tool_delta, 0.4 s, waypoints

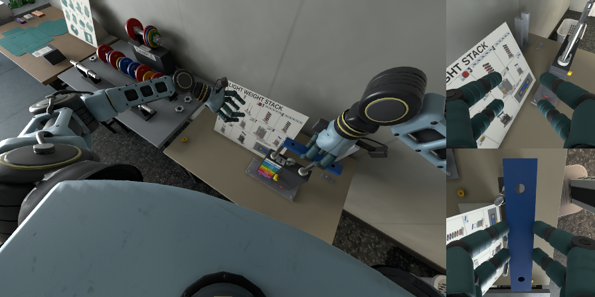R 260 394 176, 0 100 1, -57 0 -82, 23, tips 19 -19 129, 19 20 130, -19 20 130, -19 -19 130. L 60 446 382, 85 51 -8, -9 0 -100, 42, tips 19 29 131, 19 -29 131, -19 -29 131, -19 29 131. Base. Camera 784, 0 90 44, 100 0 0

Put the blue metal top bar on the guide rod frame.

R482474504500501499486t500528486i500458473m500459473r500541473 L500500499i500500500m500500500r500500500 B500500500
